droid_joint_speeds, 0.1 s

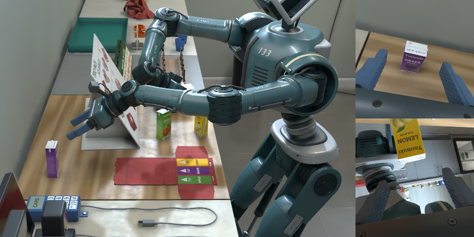R joints 99 18 -109 90 -37 110 -127, 306 -97 151, -79 -25 -55, 30 -95 0, 76. L joints 94 26 -101 79 -135 45 -113, 703 87 159, 81 -17 -55, -20 -98 1, 76. Torso joints 380. Base. Camera 777 1634 932, -22 -87 -43, -97 23 3

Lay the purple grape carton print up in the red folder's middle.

[0.00, 0.00, 0.00, 0.00, 0.00, 0.00, 0.00, 0.31, -0.23, -0.16, -0.03, -0.27, -0.22, -0.15, 0.12, 0.31, 0.000, 0.000, 0.000, 0.00]
